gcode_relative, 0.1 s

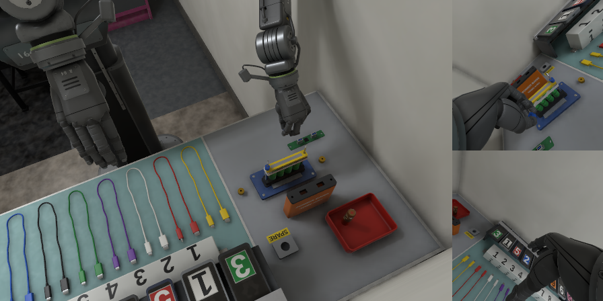R 468 74 379, 0 0 -100, 100 0 0, 81, tips 13 -10 103, 18 89 104, 3 90 105, -11 90 102, -24 88 86. L 434 419 128, 0 1 -100, -100 0 0, 3, tips 12 -30 104, 20 -45 106, 5 -46 105, -8 -34 48, -18 -34 43. Base. Camera 805 147 774, -50 16 -85, 39 92 -6

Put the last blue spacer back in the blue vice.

T2 G91 G1 X12.2 Y4.3 Z-0.1 A0.0 B0.0 C0.0 S0.0
T2 M100 (ring) -1.0 -0.9 -0.9
T2 M100 (little) -0.3 -0.9 0.2
